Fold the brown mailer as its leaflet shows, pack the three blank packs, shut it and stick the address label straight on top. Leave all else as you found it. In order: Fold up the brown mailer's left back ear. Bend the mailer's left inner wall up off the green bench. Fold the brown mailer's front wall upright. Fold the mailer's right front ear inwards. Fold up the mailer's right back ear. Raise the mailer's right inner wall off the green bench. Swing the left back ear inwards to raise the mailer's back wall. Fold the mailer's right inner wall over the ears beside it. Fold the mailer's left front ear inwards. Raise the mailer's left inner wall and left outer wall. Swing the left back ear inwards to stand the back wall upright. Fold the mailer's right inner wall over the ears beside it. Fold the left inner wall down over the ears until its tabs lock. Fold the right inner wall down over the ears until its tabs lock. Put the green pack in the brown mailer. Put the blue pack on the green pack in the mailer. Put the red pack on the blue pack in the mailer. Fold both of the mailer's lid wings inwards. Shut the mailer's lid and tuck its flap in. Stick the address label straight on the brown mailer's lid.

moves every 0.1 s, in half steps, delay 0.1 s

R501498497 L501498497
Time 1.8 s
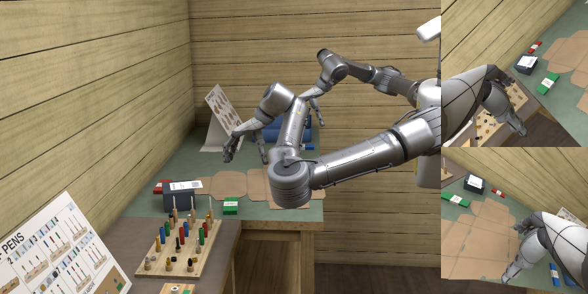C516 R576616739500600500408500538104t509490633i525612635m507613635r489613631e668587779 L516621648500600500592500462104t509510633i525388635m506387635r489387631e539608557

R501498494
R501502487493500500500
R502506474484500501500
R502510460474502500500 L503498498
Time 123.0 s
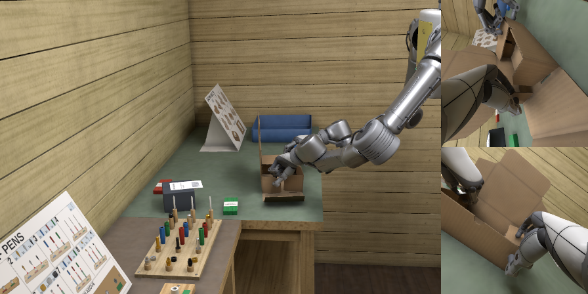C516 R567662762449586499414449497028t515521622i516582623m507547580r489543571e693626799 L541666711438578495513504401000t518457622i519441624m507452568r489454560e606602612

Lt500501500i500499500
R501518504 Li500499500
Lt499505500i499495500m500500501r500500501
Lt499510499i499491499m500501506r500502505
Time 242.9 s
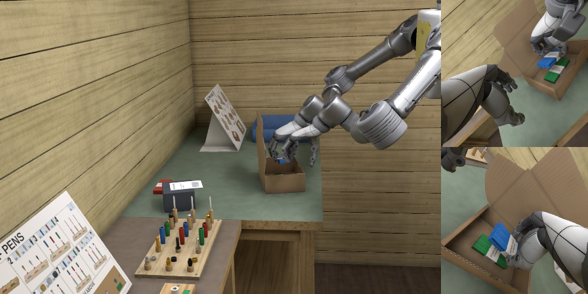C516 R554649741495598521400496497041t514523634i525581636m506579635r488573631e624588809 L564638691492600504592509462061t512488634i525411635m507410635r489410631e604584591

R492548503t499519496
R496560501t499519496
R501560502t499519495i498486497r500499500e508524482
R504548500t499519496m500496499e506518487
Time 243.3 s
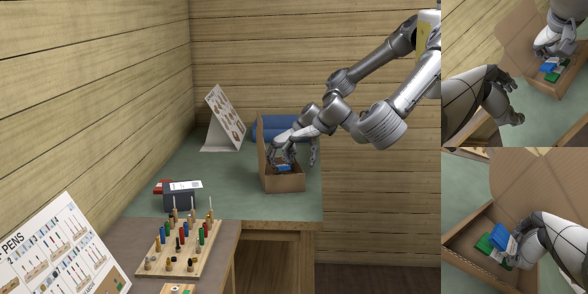C516 R553658741496598521400496497042t514522634i526581636m507579635r488574631e626592806 L564638691492600504592509462061t512488634i525411635m507410635r489410631e604584591

R503532501t499519496e505514490
R503522501t499520495r500501500e504510492
R504520500t500522495i499486498m500493499r500499500
Rt500524494i499485497
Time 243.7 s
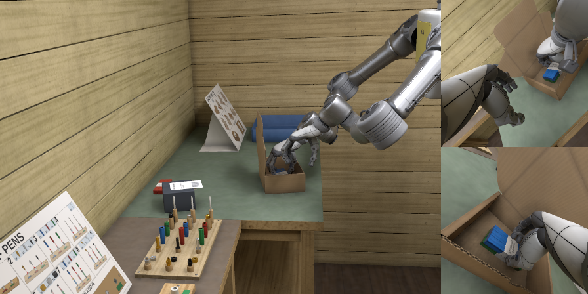C516 R553665741494598521400495497041t514522634i525579635m507579635r488573631e627595804 L564638691492600504592509462061t512488634i525411635m507410635r489410631e604584591

Rt502525494m500493499
Rt502525494r500498500
Rt502525494
Rt502525494
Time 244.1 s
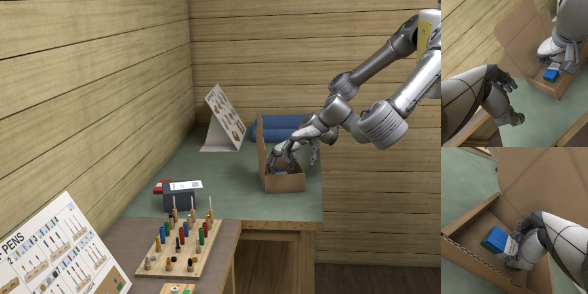C516 R553665741493597521400493497041t514521634i525579635m506578634r489571631e627595804 L564638691492600504592509462061t512488634i525411635m507410635r489410631e604584591

Rt502525494r500501500
Rt502525494
Rt502523495i499487498
R505518502t501511498i500494499m500497500
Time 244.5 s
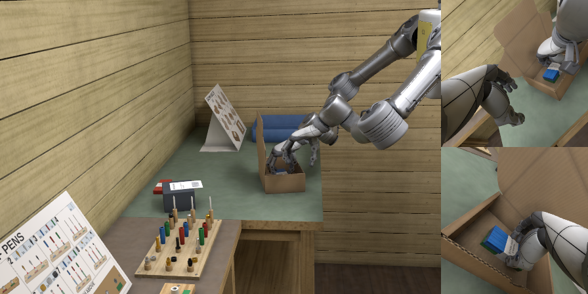C516 R553665741493597521400493497041t514521634i525579635m506578634r488571631e627595804 L564638691492600504592509462061t512488634i525411635m507410635r489410631e604584591

Rt500500499i501500500m500500501r500499500
Rt500500499i500501500m500501500r500499500
Rt500501500m500502501r500501500
Ri499501500m501503502r500502500
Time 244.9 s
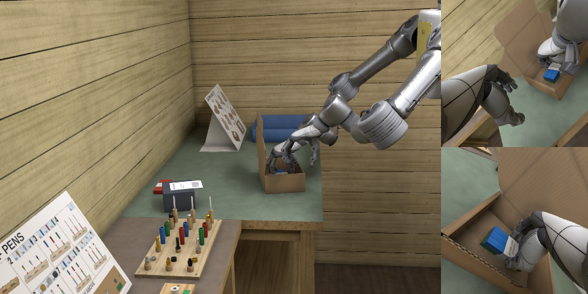C516 R552666741493597521400494497045t513518634i525580635m506577632r489571631e627595804 L564638691492600504592509462061t512488634i525411635m507410635r489410631e604584591

Rt500501500i500502500m501504503r500503500
Rt500497500i500506500m500506501r500507501
Rt499493500i500509500m500511501r500515502
Rm500508501r501516502
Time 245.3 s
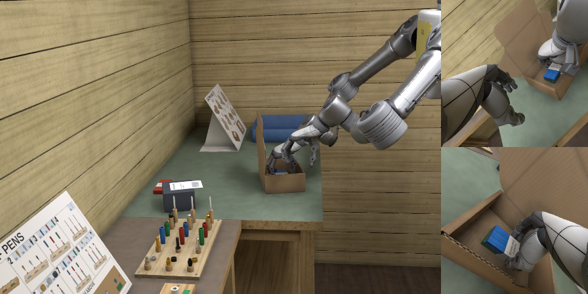C516 R553667741494597522400495497050t513517634i525583635m507582635r488572629e627595804 L564638691492600504592509462061t512488634i525411635m507410635r489410631e604584591

Rt500497500m500503500r501517502
Rr501519501
Rt500501500r500509500
Rr499499500
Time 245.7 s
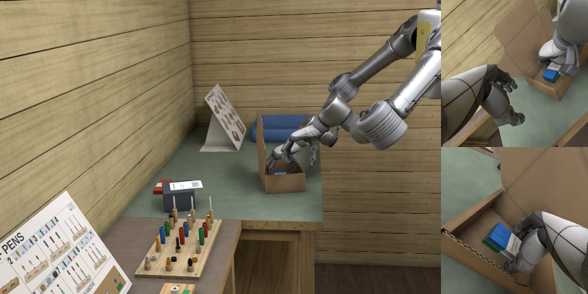C516 R553668741495598521400495497062t512511634i525589635m506590635r489592631e627596804 L563638691492600504592509462061t512488634i525411635m507410635r489410631e604584591

Rr499494500
R503496501r500495500
R502492499
R502480499
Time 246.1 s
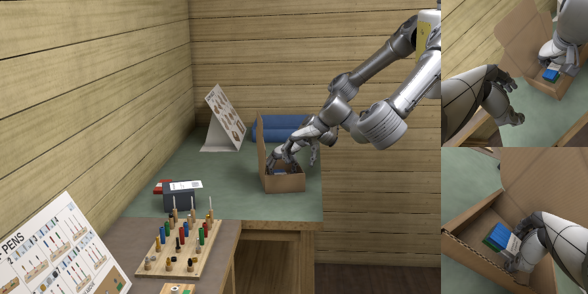C516 R553668741495598521400496497062t512512634i525589635m506590635r489591631e627596804 L564638691492600504592509462061t512488634i525411635m507410635r489410631e604584591

R503462501
R503446501
R507434502e487470516
R511430502e485466518
